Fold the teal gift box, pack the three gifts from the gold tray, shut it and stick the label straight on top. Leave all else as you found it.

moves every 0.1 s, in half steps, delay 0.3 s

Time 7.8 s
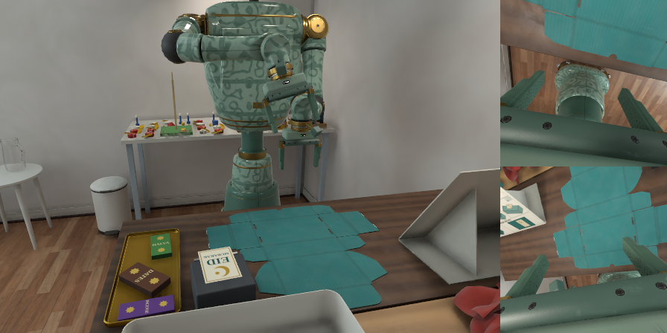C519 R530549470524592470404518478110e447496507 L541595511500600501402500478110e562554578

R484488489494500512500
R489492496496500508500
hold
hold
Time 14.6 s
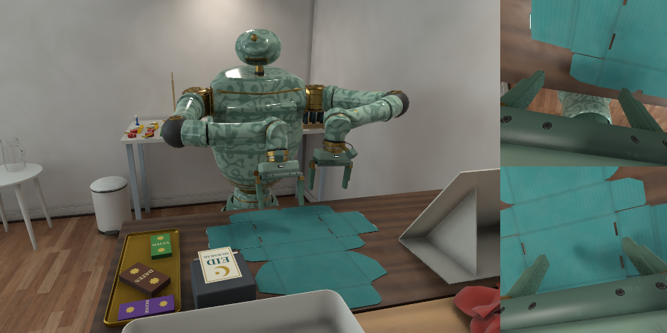C519 R523608465508593463402500478110e446557489 L564609501493600498403493478110e627546542

R500508500 L501508502500500500482
R500516500 L500520500500500500464
R500528500 L502536499
R497538500500500500497 L502544499500500500484
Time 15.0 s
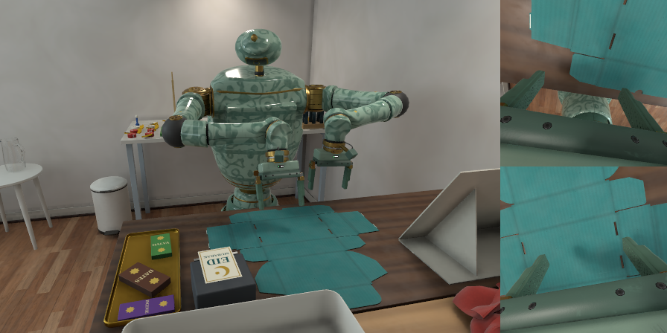C519 R523609465508593464402500478110e446557489 L564610501493600499403493478098e627546542

R497544500 L502548499
R497542500 L500546497
R498544501 L502538499
R499540498 L502526499498498501500
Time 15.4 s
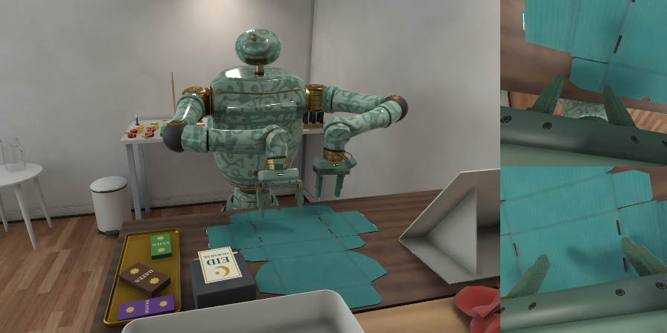C519 R523617465508593464402500478107e446562489 L564619501493600499403493478058e626551542

R500530500 L500512500
R498520501 L500502500500500500500
R498510501
hold
